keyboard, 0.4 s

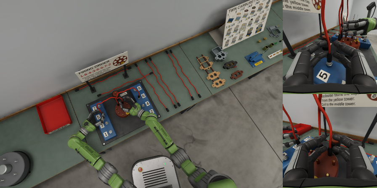R -103 1196 352, -80 17 57, 58 0 82, 16, tips 19 -17 146, 18 15 146, -18 16 146, -18 -16 146. L -258 1219 267, 61 8 79, 79 0 -61, 15, tips 18 16 146, 18 -15 146, -18 -16 146, -18 16 146. Base. Camera 1354, 3 95 32, 100 -3 0

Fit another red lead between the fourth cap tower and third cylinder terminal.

R> d25 r7 s17 z7 thumb 0 2 0 index 0 -1 0 middle 0 0 1 L> a12 r3 s16 z7 thumb 0 -2 0 index 0 1 0 ring 0 -3 0
